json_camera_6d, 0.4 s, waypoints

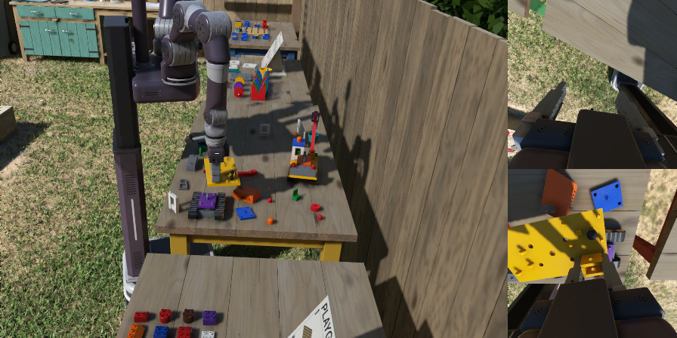R -134 22 1564, -5 88 47, 16 47 -87, 36. L -314 -541 2331, -4 89 46, 26 45 -85, 94. Base. Camera 1677, 4 -89 -46
{"right": {"position": [-0.134, 0.022, 1.564], "rotation": [0.985, -0.037, 0.166, 0.164, 0.469, -0.868], "gripper": 0.036}, "left": {"position": [-0.314, -0.541, 2.331], "rotation": [0.964, -0.087, 0.250, 0.262, 0.452, -0.853], "gripper": 0.094}, "base": [0.000, 0.000, 0.000]}

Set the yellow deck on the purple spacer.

{"right": {"position": [-0.159, 0.063, 1.498], "rotation": [0.999, 0.039, 0.017, -0.003, 0.461, -0.888], "gripper": 0.000}, "left": {"position": [-0.313, -0.541, 2.332], "rotation": [0.964, -0.087, 0.250, 0.262, 0.453, -0.852], "gripper": 0.094}, "base": [0.000, 0.000, 0.000]}
